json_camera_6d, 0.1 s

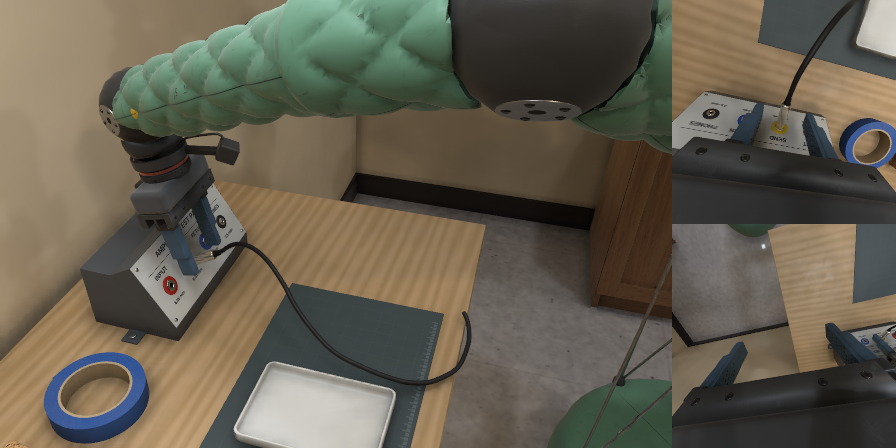R 58 -253 924, 1 82 58, -30 56 -78, 110. L -180 36 843, 23 83 51, -29 56 -78, 56. Camera 601, -1 -82 -58
{"right": {"position": [0.058, -0.253, 0.924], "rotation": [0.954, 0.165, -0.249, -0.298, 0.555, -0.776], "gripper": 0.110}, "left": {"position": [-0.180, 0.036, 0.843], "rotation": [0.928, -0.030, -0.371, -0.293, 0.556, -0.778], "gripper": 0.056}}

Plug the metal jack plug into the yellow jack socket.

{"right": {"position": [0.059, -0.254, 0.924], "rotation": [0.954, 0.165, -0.249, -0.299, 0.555, -0.776], "gripper": 0.110}, "left": {"position": [-0.180, 0.016, 0.830], "rotation": [0.927, -0.028, -0.375, -0.297, 0.556, -0.777], "gripper": 0.078}}
